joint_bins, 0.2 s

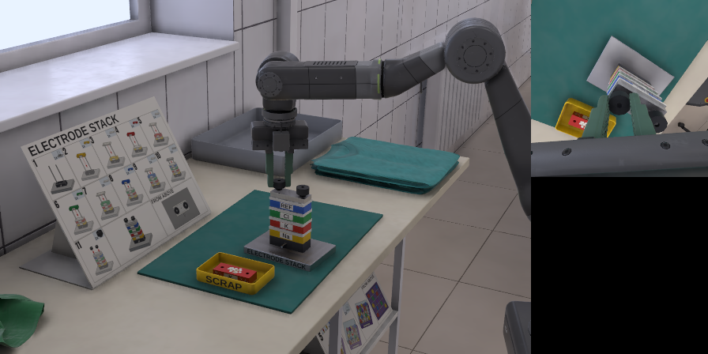R joints 3 40 54 0 87 74, 649 -93 162, 0 0 -100, -97 -23 0, 24. Torso joints 374. Camera 446 1399 739, 14 -92 -35, -99 -15 0

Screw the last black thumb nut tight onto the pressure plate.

128 128 128 128 128 215 43 128
